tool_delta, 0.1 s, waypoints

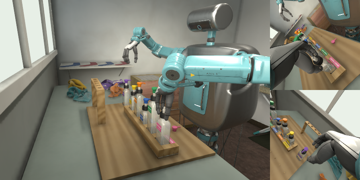R -19 135 1144, 12 98 -16, -79 0 -61, 44, tips 15 17 124, 24 77 125, 6 76 126. L 115 273 613, 1 100 -1, 21 -1 -98, 40, tips 15 -19 124, 24 -74 125, 6 -75 125. Base. Camera 447, 0 28 96, 100 -2 0

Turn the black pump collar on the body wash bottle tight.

R500499500500500500499t500500500m500500500 L501500499501500448500t499500500i500500500m500500500 B500499500
